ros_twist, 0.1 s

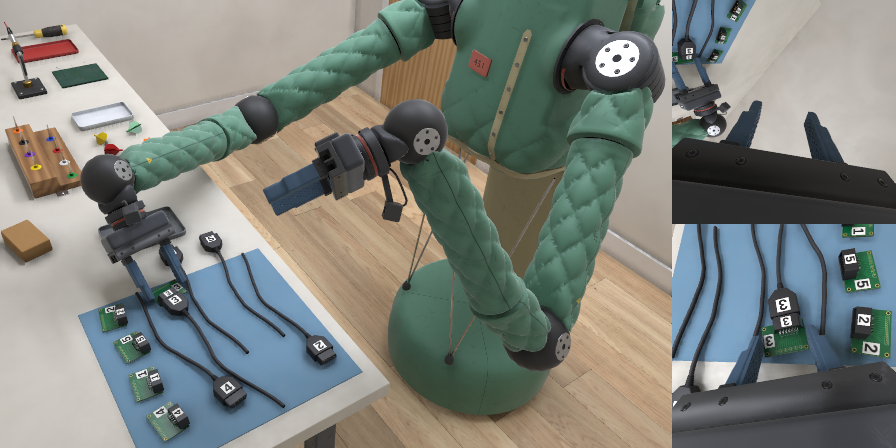R 961 -16 17, -9 65 -75, 99 13 0, 54. L 861 210 296, 89 -28 -35, 44 46 77, 54. Camera 1215 771 769, -50 -61 -61, -79 61 4

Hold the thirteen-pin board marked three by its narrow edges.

right_twist: {linear: {x: 0.000, y: 0.000, z: 0.000}, angular: {x: 0.00, y: 0.00, z: 0.00}}
right_gripper: {position: 0.069}
left_twist: {linear: {x: 0.000, y: 0.000, z: 0.000}, angular: {x: 0.00, y: 0.00, z: 0.00}}
left_gripper: {position: 0.054}
